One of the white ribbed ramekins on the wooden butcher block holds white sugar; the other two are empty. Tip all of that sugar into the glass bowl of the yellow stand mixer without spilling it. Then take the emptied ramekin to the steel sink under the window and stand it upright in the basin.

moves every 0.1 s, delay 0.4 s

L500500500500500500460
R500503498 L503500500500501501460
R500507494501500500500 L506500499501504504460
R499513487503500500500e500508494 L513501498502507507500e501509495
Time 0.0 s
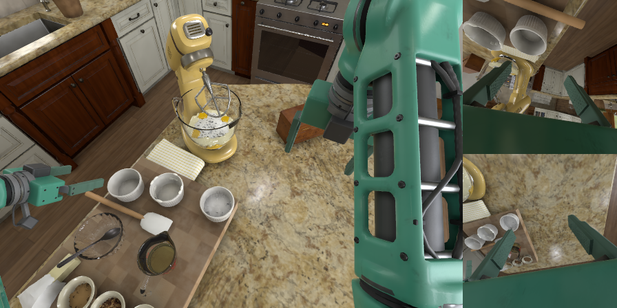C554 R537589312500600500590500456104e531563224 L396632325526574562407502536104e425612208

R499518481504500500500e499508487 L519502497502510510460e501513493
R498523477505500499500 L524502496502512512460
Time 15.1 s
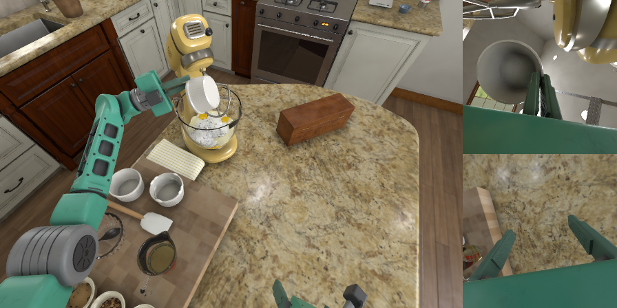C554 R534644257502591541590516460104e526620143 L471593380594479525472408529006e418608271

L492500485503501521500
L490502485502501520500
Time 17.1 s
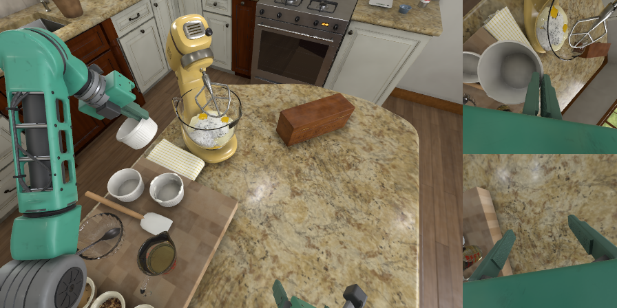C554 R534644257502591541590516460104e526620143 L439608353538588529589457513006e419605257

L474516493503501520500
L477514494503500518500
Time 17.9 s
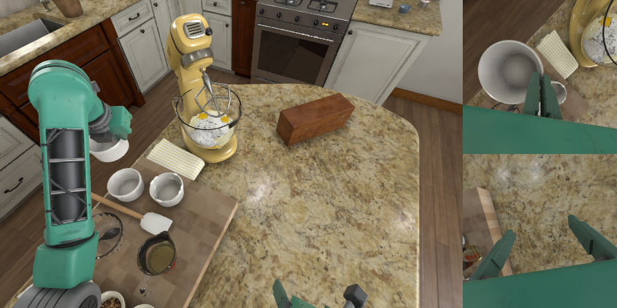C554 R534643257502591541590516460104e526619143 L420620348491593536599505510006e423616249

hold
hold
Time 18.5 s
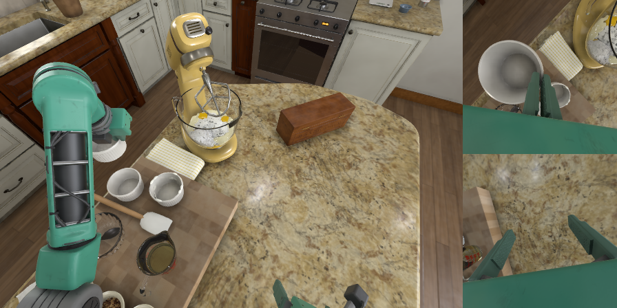C554 R534643257502591541590516460104e526619143 L419620347488592537599509510006e423618249

B505517502
B507522503
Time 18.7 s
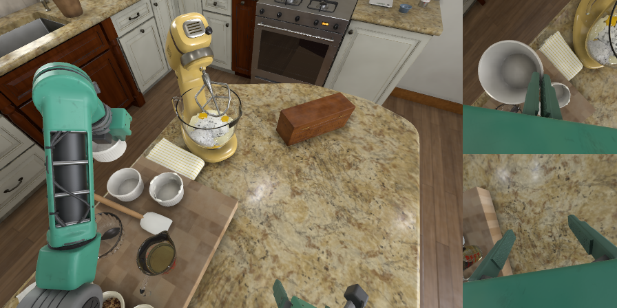C554 R534643257502591541590516460104e526619143 L419620347488592537599509510006e423618249

B508527503
B510533503
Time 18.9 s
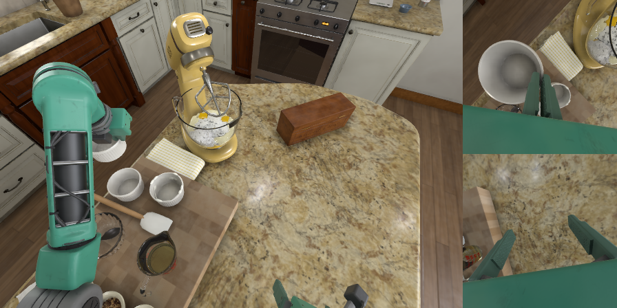C554 R534643257502591541590516460104e526619143 L419620347488592536599509510006e423618248

B511539503
B513544504
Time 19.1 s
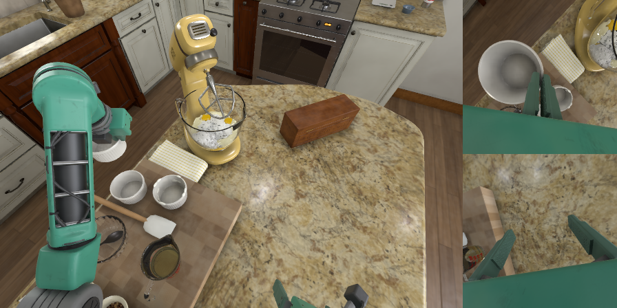C554 R534643257502591541590516460104e526619143 L419620347488592537599509510006e423618249

B514548505
B515552505
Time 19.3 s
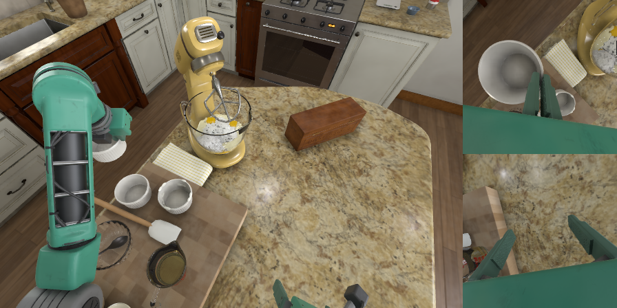C554 R534643257502591541590516460104e527619142 L419620347488592537599509510006e424618247

B516556505
B518559506
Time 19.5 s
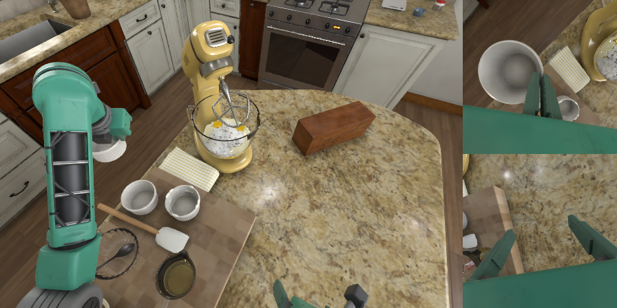C554 R534643257502591541590516460104e528619141 L419620347488592537599509510006e425618247

B519562506
B519566507
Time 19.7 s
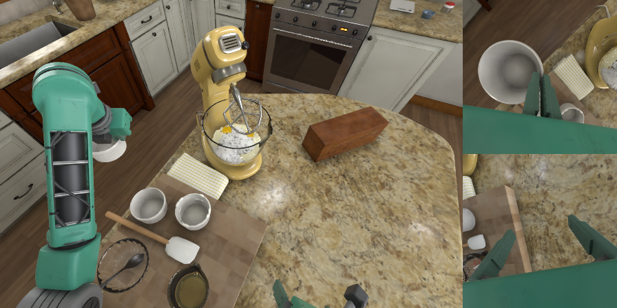C554 R534643257502591541590516460104e528619141 L419620347488592537599509510006e425618247

B519569507
B520571507
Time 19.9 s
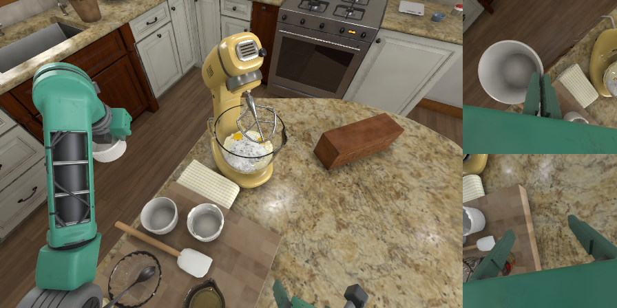C554 R534643257502591541590516460104e528619141 L419620347488592537599509510006e425618246

B521573507
B522573507
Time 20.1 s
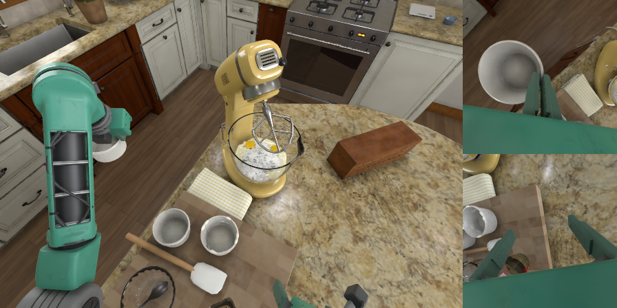C554 R534643257502591541590516460104e526619143 L419620347488592537599509510006e423618248

B522574507
B521574507
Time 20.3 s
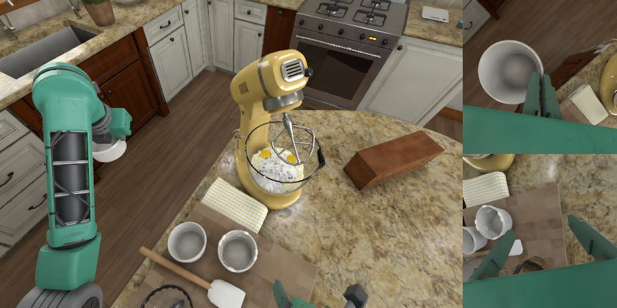C554 R534643257502591541590516460104e529619140 L419620347488592536599509510006e426618246

B521574507
B521574507
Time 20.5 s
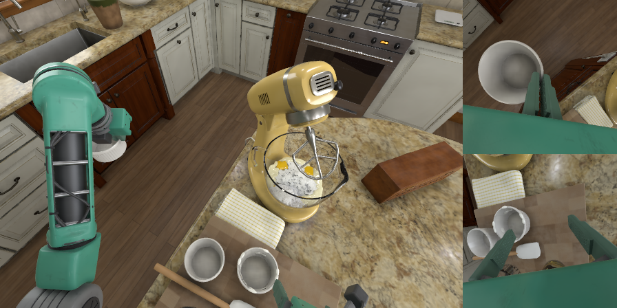C554 R534643257502591541590516460104e529619140 L419620347488592537599509510006e426618246

B521573507
B521572507
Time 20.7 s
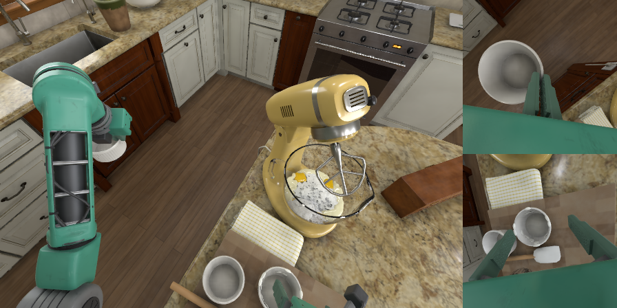C554 R534643257502591541590516460104e529619140 L419620347488592537599509510006e426618246

B521570507
B520566507
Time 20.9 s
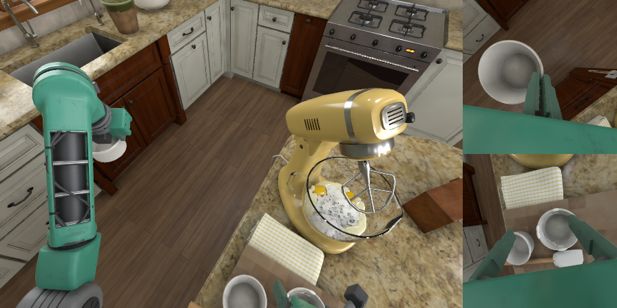C554 R534643257502591541590516460104e529619140 L419620347488592537599509510006e426618246

B518564506
B517561506
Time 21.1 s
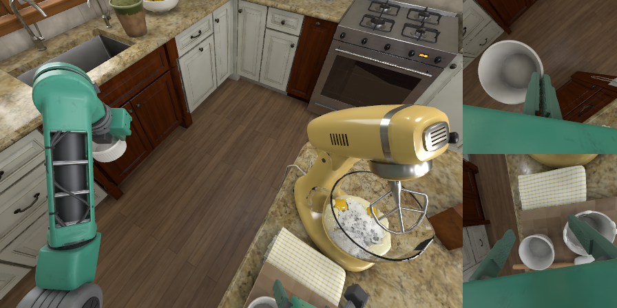C554 R534643257502591541590516460104e526619143 L419620347488592537599509510006e423618249

B517557506
B516553505
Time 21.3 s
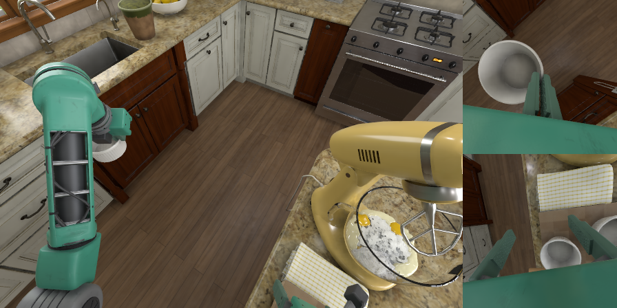C554 R534643257502591541590516460104e529619140 L419620348488592537599509510006e426618246

B514549505
B513545504
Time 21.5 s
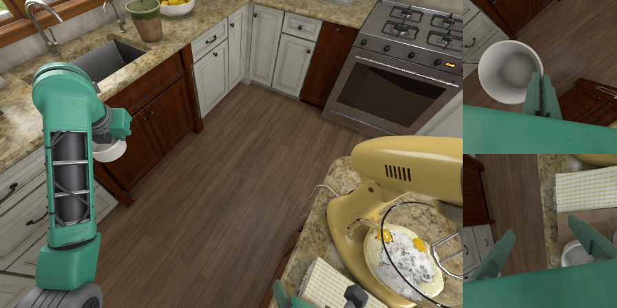C554 R534643257502591541590516460104e529619141 L419620347488592537599509510006e426618246

B512540504
B510535503
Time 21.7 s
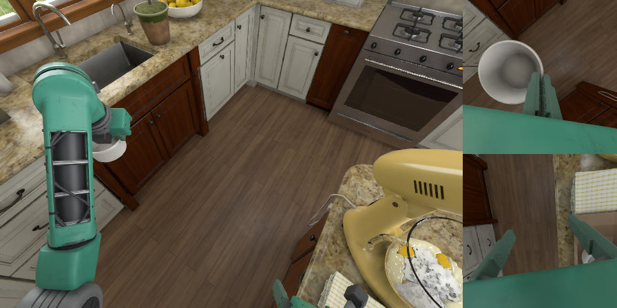C554 R533643257502591541590516460104e528619141 L419620347488592537599509510006e425618247

B508529503
B507524503
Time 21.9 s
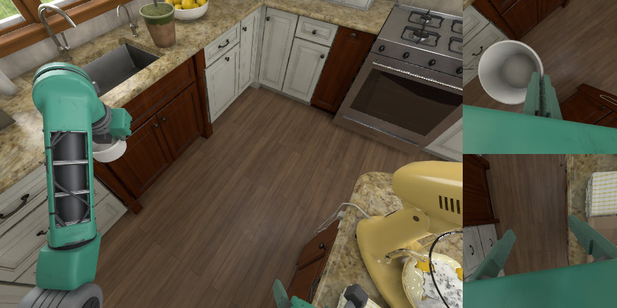C554 R533643257502591541590516460104e526619143 L419620348488592537599509510006e423618248

B506518502
B504512501
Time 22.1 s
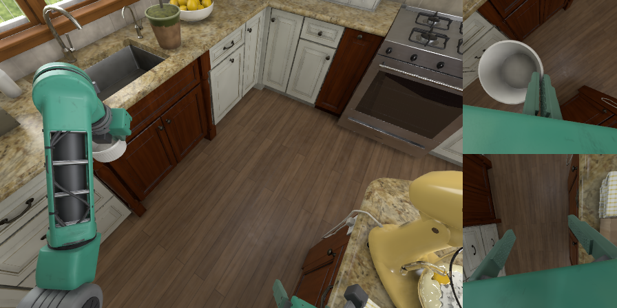C554 R534643257502591541590516460104e527619142 L419620348488592537599509510006e425618247

B502506500
B501504500
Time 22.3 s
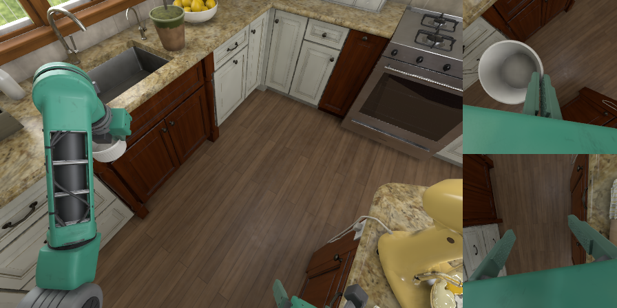C554 R533643257502591541590516460104e527619142 L419620347488592536599509510006e424618248

B503506500
B507512501
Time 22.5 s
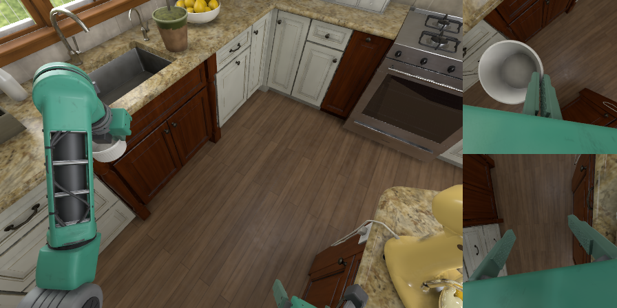C554 R533643257502591541590516460104e526619143 L419620348488592537599509510006e423618248

B512519501
B516526501
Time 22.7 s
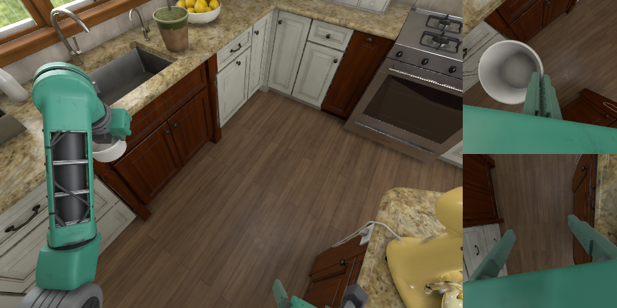C554 R534643257502591541590516460104e526619143 L419620347488592536599509510006e423618248

B519532501
B522538501
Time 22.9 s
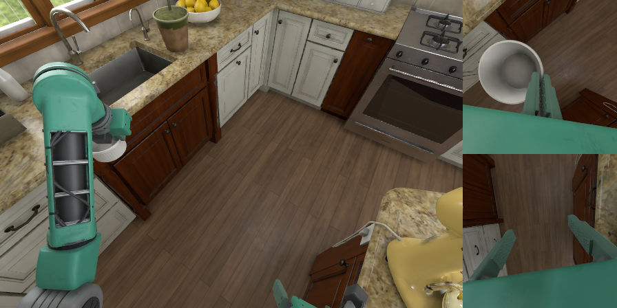C554 R534643257502591541590516460104e526619143 L419620347488592536599509510006e423618249

B525543501
B528548502
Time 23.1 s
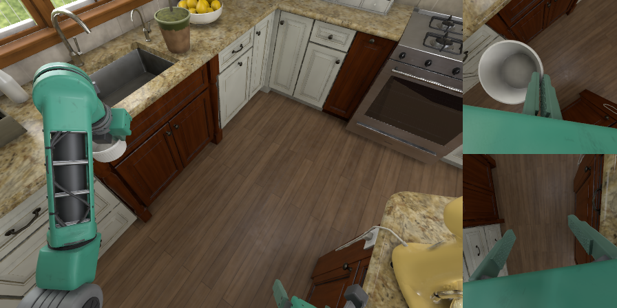C554 R534643257502591541590516460104e527619142 L419620347488592537599509510006e424618247

B531552502
B534556502
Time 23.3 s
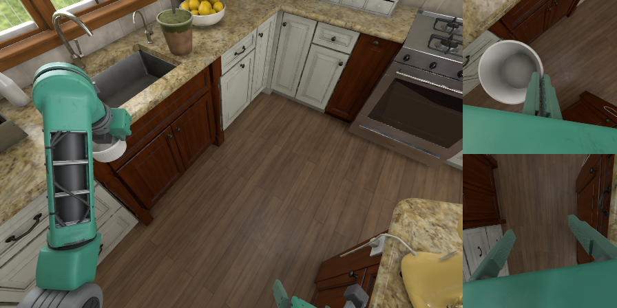C554 R534643257502591541590516460104e527619141 L419620347488592536599509510006e424618247

B535559502
B537562502
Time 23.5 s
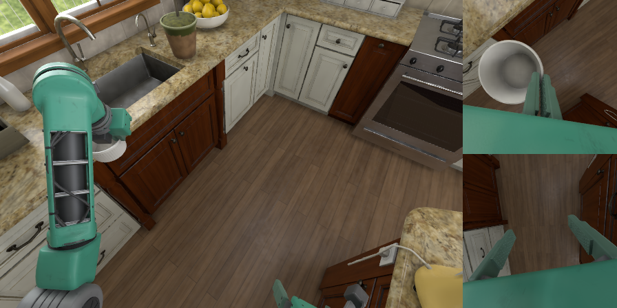C554 R534643257502591541590516460104e528619141 L419620347488592537599509510006e425618246

B538564502
B538564502
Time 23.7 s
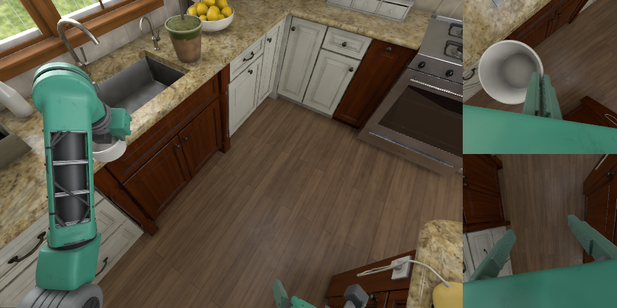C554 R534643257502591541590516460104e526619143 L419620347488592537599509510006e423618249

B538564502
B538565502
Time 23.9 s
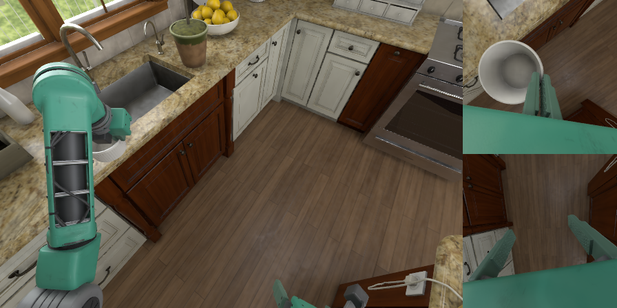C554 R534643257502591541590516460104e528619140 L419620347488592537599509510006e425618245

B538564502
L500499500 B537562502
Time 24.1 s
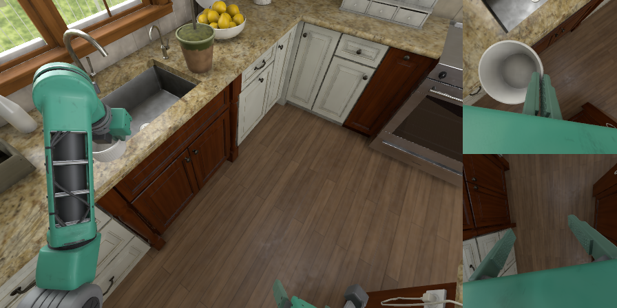C554 R534643257502591541590516460104e526619143 L419620348488592537599509510006e423618248

B535559502
B534556502
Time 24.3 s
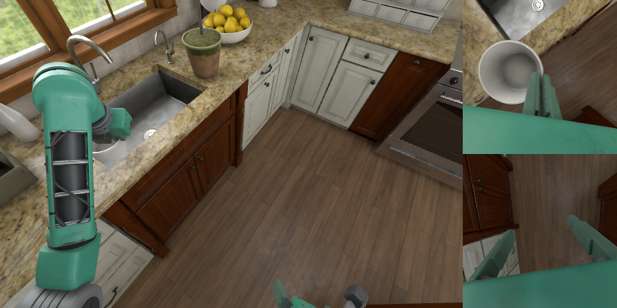C554 R534643257502591541590516460104e528619140 L419620347488592536599509510006e425618245

B531552502
B529549502
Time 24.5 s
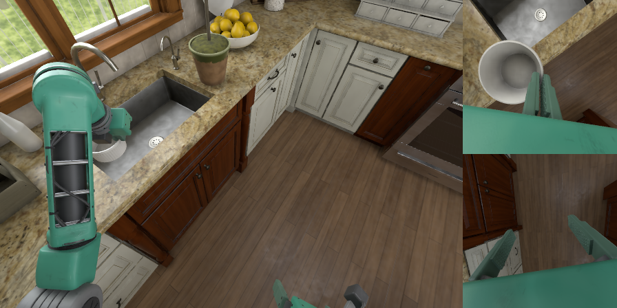C554 R533643257502591541590516460104e528619140 L419620348488592537599509510006e425618245

B526543501
B523538501
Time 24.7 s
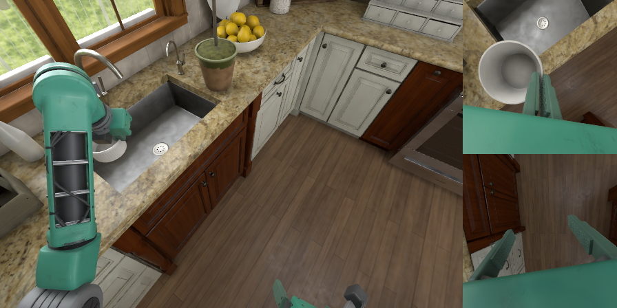C554 R534643257502591541590516460104e528619140 L419620347488592537599509510006e425618246

B519532501
B516527501
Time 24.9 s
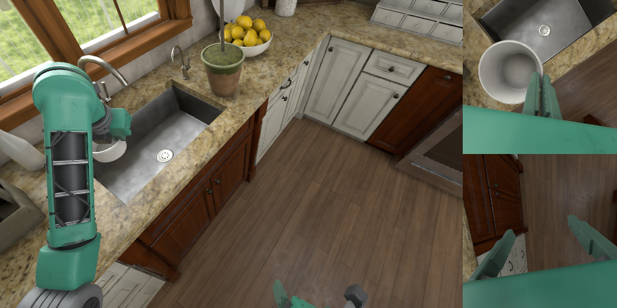C554 R534643257502591541590516460104e528619141 L419620347488592537599509510006e425618246

B512521501
B508514501
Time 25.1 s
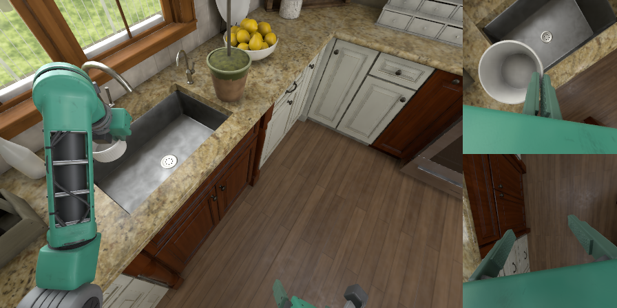C554 R534643257502591541590516460104e526619143 L419620348488592537599509510006e423618248

B504507500
hold
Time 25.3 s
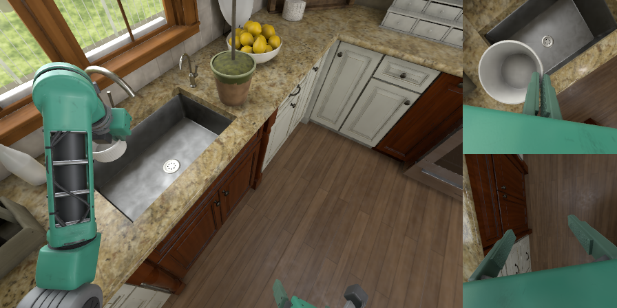C554 R534643257502591541590516460104e527619142 L419620347488592537599509510006e424618247

hold
hold
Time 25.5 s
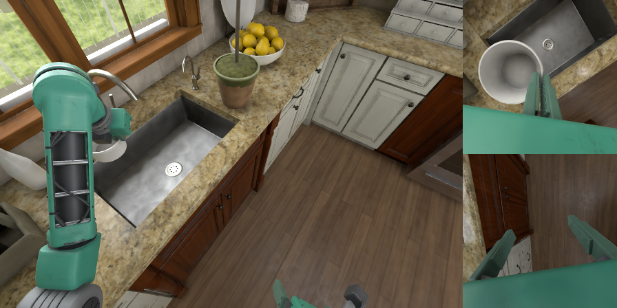C554 R533643257502591541590516460104e526619143 L419620348488592537599509510006e423618248

hold
L499500501
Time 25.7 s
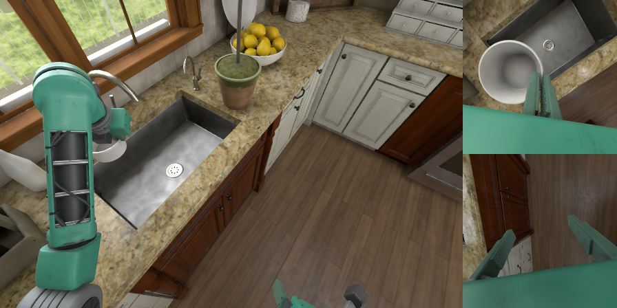C554 R534643257502591541590516460104e526619143 L419620347488592537599509510006e423618248

L496505506
L491511513500499500500
